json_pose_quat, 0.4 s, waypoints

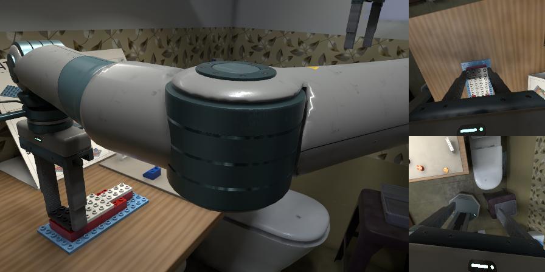R 407 -167 322, 0 0 -100, 0 -100 0, 128. L 512 691 44, -1 -1 -100, 97 23 -1, 63. Camera 32 829 385, 66 -65 -38, -68 -73 5
{"right": {"position": [0.407, -0.167, 0.322], "rotation": [0.001, 1.000, 0.000, -0.001], "gripper": 0.128}, "left": {"position": [0.512, 0.691, 0.044], "rotation": [0.001, 0.619, 0.786, -0.006], "gripper": 0.063}}

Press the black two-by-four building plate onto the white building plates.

{"right": {"position": [0.406, -0.167, 0.322], "rotation": [0.000, 1.000, 0.000, -0.001]}, "left": {"position": [0.512, 0.691, 0.032], "gripper": 0.053}}
